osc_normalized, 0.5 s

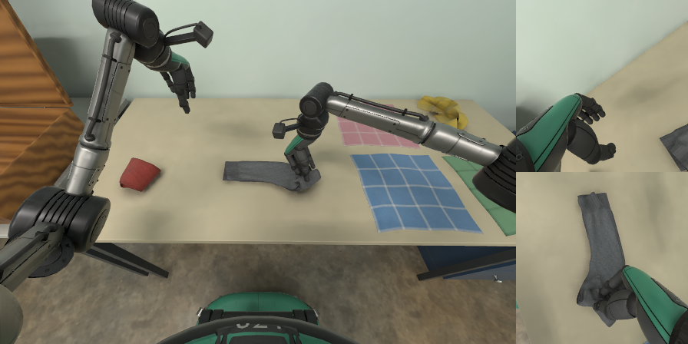R 459 -132 842, -50 -36 -79, 64 47 -61, 0, tips 15 39 125, 21 53 127, 2 49 125, -13 47 122, -28 49 109. L 585 182 1005, 0 1 -100, -100 -6 0, 51, tips 15 -14 124, 21 -79 125, 4 -80 125, -12 -80 121, -27 -82 109. Base. Head 0 45. Camera 136 0 1284, 61 0 -79, 0 -100 0

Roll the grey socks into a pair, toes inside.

[0.078, 0.062, 0.034, -0.197, 0.249, 0.073, 1.00, 0.000, 0.000, 0.000, 0.000, 0.000, 0.000, 0.000, 0.000, 0.000, 0.000, 0.000, 0.000, 0.000, 0.000, 0.000, 0.000, 0.000, 0.000, 0.000, 0.000, 0.000, -0.05, 0.000, 0.000, 0.000, 0.000, 0.000, 0.000, 0.000, 0.000, 0.000, 0.000, 0.000, 0.000, 0.000, 0.000, 0.000, 0.000, 0.000, 0.000, 0.000, 0.000]
